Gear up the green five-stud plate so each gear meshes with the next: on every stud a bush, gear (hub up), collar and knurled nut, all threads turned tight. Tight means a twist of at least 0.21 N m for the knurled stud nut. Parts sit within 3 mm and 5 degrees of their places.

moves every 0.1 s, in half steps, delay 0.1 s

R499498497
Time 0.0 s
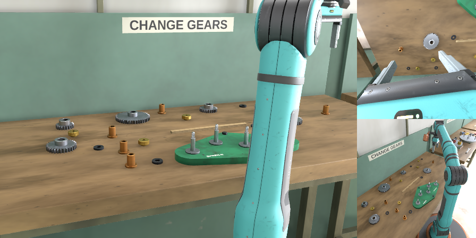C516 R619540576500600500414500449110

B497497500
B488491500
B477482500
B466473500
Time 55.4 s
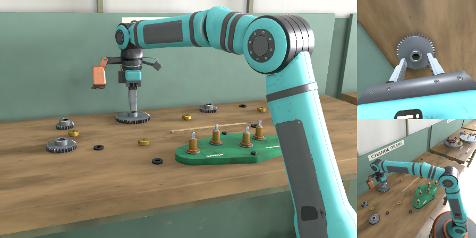C516 R467591569500600500520500402054

hold
R502510501
R502524501
R502534501
R502532501
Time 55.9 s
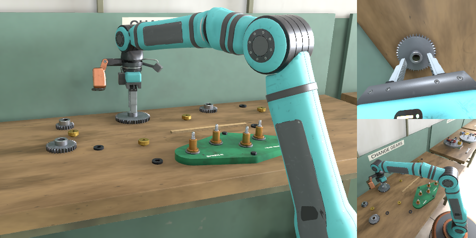C516 R467594569500600500520500402054

R503522499
hold
hold
R503498499502500501460
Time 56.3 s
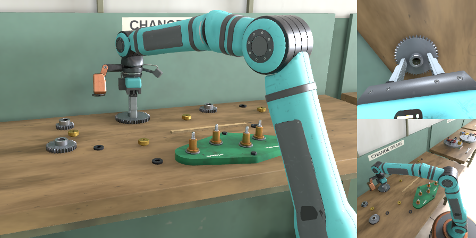C516 R467597569500600500520500402054

R503498499502500501460
R503498499500500500460
R503498499500500500490
R503498499500500500490
R503498499500500500490
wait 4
R503484499
R503468497500504500500
R514440486500516500500
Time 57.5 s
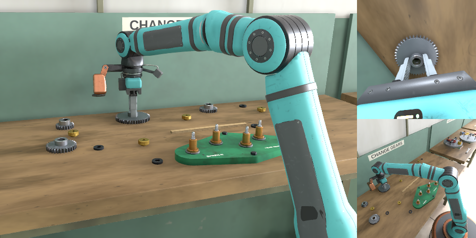C516 R467597569500600500520500402034

R532416467500532500500
R560410440501546503500
R587426414502556501500
R605444395502560501500
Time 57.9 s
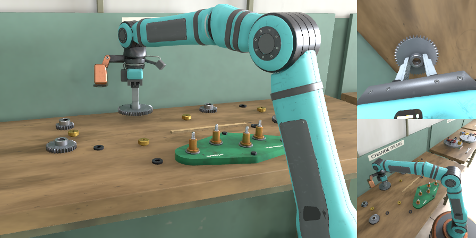C516 R470588565500600500507500400034

R614460386500562500500
R616468384500562500500
R617472383500562500500
R617472383500564500500
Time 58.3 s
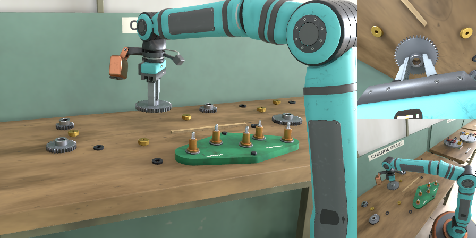C516 R490581546500600500469500405034

R617472383500564500500
R617472383500564500500
R617472383500562500500
R614476386500560500500
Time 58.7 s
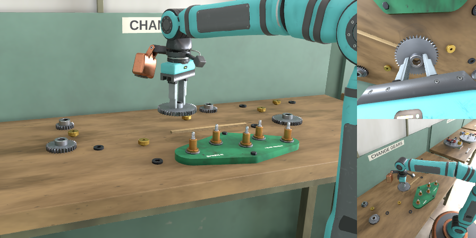C516 R508578528500600500438500422034

R609480392500556500500
R595486406500546500500
R577494423500534500500
R553502446500520500500
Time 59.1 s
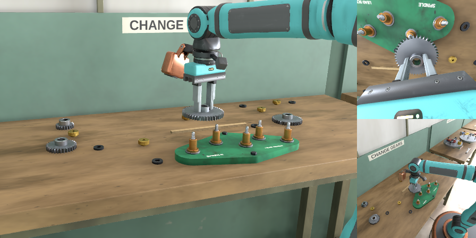C516 R523576513500600501419500441034

R533508466
R518506481
hold
hold
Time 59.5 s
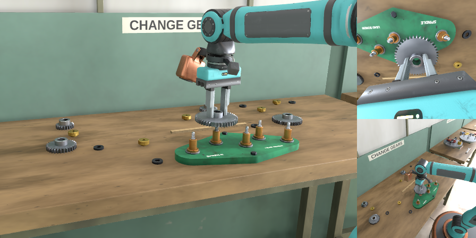C516 R530577506500600500414500449034

R501494498
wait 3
R501494498500502500500
hold
hold
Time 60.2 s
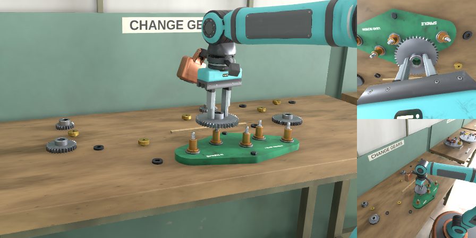C516 R531578505500600500414500449034

R501494498500500500500
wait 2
R501502498
R501510498
R501520498
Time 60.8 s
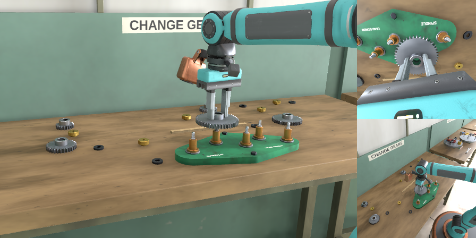C516 R530579505500600500414500449034

R501526498
R501530498
R501532498
R501532498
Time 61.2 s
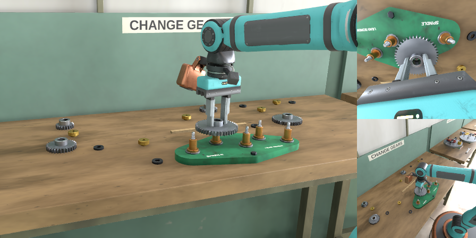C516 R530584505500600500414500449034

R501532498
R501530498
R501526498
R501518498
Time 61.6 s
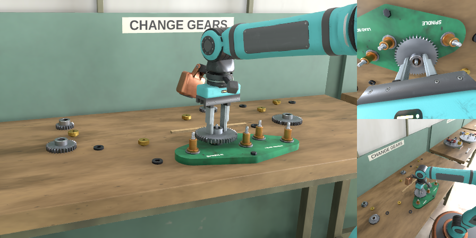C516 R530589505500600500414500449034

hold
hold
R501502498
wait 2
R501500498500500500510
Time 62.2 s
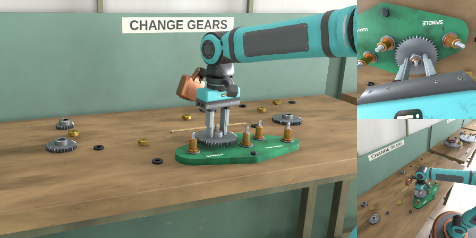C516 R530591505500600500414500449034

R501498498500500500520
hold
hold
hold
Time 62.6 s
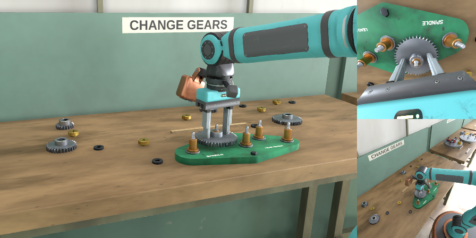C516 R530591505500600500414500449054

hold
R501482498
R500464500
R492432499
R477410498
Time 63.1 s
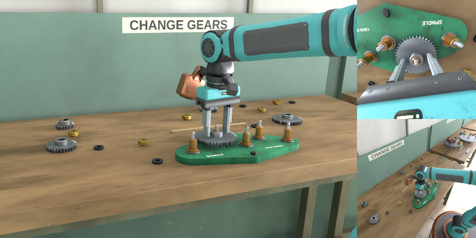C516 R530588505500600500414500449054

R432420497
R388448495
R354482494
R338504492
